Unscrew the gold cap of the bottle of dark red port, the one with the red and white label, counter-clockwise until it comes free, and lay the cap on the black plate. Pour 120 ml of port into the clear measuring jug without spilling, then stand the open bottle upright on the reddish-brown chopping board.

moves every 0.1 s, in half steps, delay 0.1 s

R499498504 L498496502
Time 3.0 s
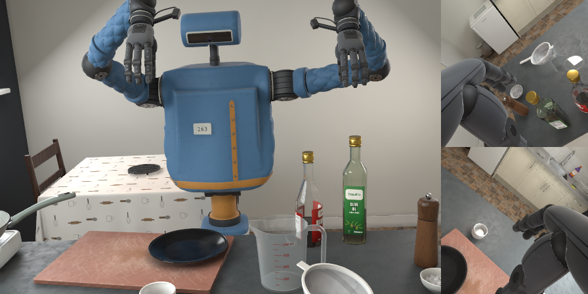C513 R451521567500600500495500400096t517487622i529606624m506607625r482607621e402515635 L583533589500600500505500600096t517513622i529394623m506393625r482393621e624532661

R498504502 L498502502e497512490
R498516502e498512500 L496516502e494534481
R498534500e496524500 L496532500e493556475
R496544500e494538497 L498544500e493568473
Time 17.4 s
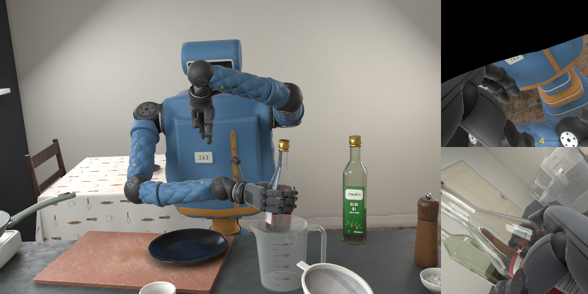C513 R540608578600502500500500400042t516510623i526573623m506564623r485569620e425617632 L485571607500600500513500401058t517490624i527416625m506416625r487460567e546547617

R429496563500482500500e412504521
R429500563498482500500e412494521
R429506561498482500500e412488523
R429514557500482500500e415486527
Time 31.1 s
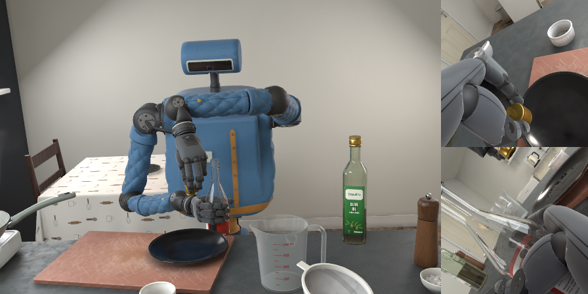C513 R496626607596493473473499404042t517510623i526574624m506564623r486568620e404648697 L473596564501600501463500593022t517474623i525435625m506436625r486457556e537550617

Ri500486498r499495499 L488562465498558500500
Ri500486498r499495499 L490568471498556500500
Ri500486498r499495499 L491572477498556502500
Ri500486498r499495499 L494572487500550502500
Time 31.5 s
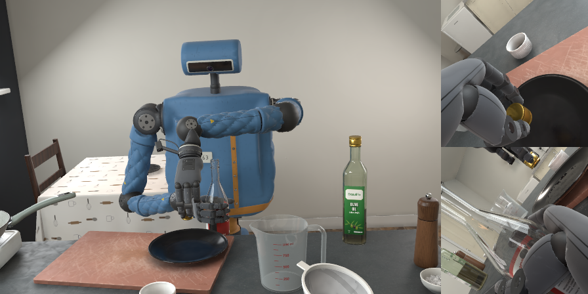C513 R496626607596493473473499404042t517510623i526574624m506564623r486568620e404649697 L470611555501600500505500600022t517474623i525435625m506436625r486457556e543562614

Ri500486498r499495499 L499568494500542502500
Ri500486498r499495499 L500558500498530502500
Ri500486498r499495499 L500548504498516502500
Ri500486498r499495499 L500530504e500514500
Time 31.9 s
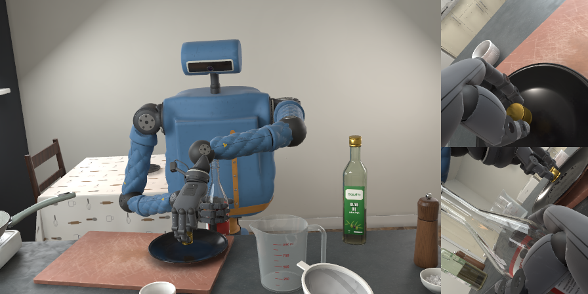C513 R496626607596493473473499404042t517510623i526573623m506564623r486568620e404649697 L469624553501600500534499594022t517474623i525435625m506436625r486457556e548572613

Ri500486498r499495499 L500512504
Ri500486498r499495499
Ri500487498r499495499
Ri500487498r499495499
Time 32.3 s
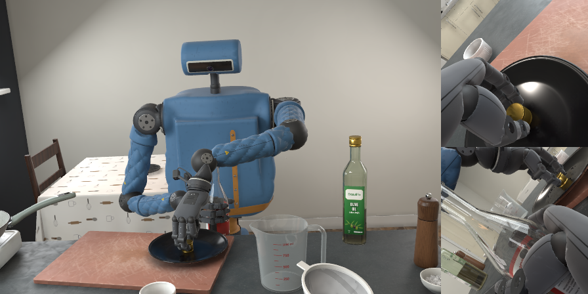C513 R496626607596493473473499404042t517510623i526573623m506564623r486568620e404649697 L469630553500600500538500592022t517474623i525435625m506436625r486457556e548574613

Ri500486498r499495499 L500500502
Ri500487498r499495499 L500504502
Ri500487498r499495499 L500506502
Ri500487498r499495499 L502506504
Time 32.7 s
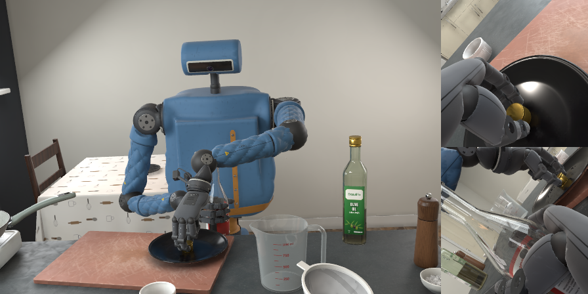C513 R496626607596493473473499404042t517510623i526573623m506564623r486568620e404649697 L469631553500600500538500592022t517474623i525435625m506436625r486457556e548574613

Ri500487498r499495499 L502512504
Ri500487498r499495499 L500498502
Ri500487498r499495499
Ri500487499r499495499
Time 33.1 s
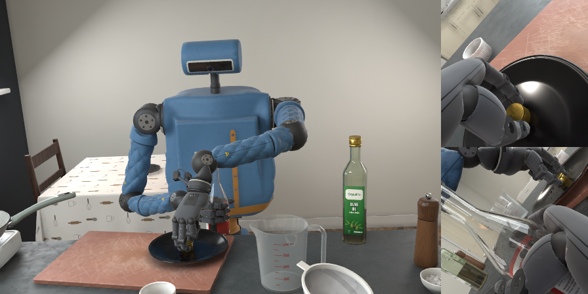C513 R496626607596493473473499404042t517510623i526573623m506564623r486568620e404649697 L469631553500600500538500592022t517474623i525436625m506436625r486457556e548574613

Ri500487499r499495499
Ri500487498r499495499 L502498504
Ri500485498r499496499
Ri500485498r499496499 Lt501483495i499509497m500509496
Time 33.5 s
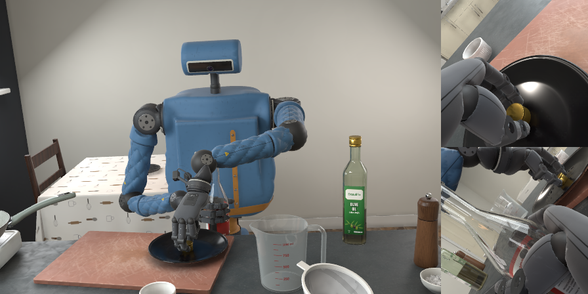C513 R496626607596493473473499404042t517510623i526574624m506564623r486568620e404649697 L469631553500600500538500592022t517474624i525436625m506436625r486457556e548574613

Ri500487498r499496499 Lt499500500i500501500m500501500
Ri500487498r499496499 Lt500501500i500499500m500499500
Ri500486498r499496499 Lt500501500i500498500m500498500
Ri500487498r499496500 Lt501501500i500498500m500498500
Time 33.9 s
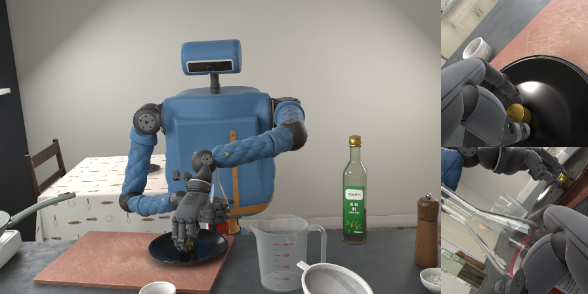C513 R496626607596493473473499404042t516510623i526573623m506564623r485568620e404649697 L469631553500600500538500592025t517477624i525435625m506435625r486457556e548574613

Ri500487498r499496500 Lt501502500i500497500m500497500
Ri500487498r499496500 Lt500507500i501492500m500491500r500502504
Ri500487498r499495499 L500496504t500511500i501487500m500487500r500503506
Ri500487498r499495499 Lt499514500i502484500m500483500r500503507
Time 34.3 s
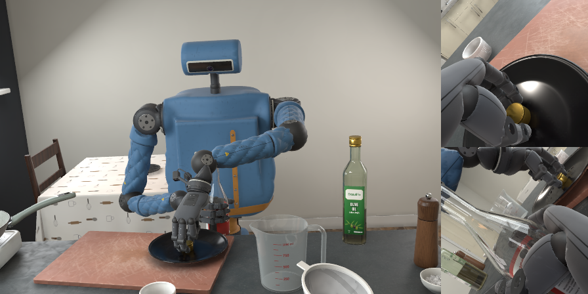C513 R496626607596493473473499404042t516510623i526573623m506564623r485569621e404649697 L469631553500600500538500592032t517479624i526431625m506431625r486457557e548574613

Ri500487499r499495499 Li501488500r500501506
Ri500487499r499495499 Lr500500504
Ri500487498r499495499 Lr500500503
Ri500485498r499495499
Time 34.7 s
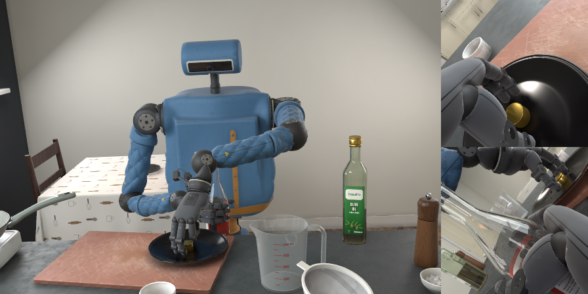C513 R496626607596493473473499404042t516510623i526574624m506564623r485568620e404649697 L469631553500600500538500592061t516492624i527415625m506415625r487460565e548574613

Ri500485498r499495499 Lr500500501
Ri500487498r499495499
Ri500487498r499496499
Ri500486498r499496499
Ri500487498r499496499
Ri500487498r499496500
Ri500487498r499496500
Ri500487499r499496500 L500476502
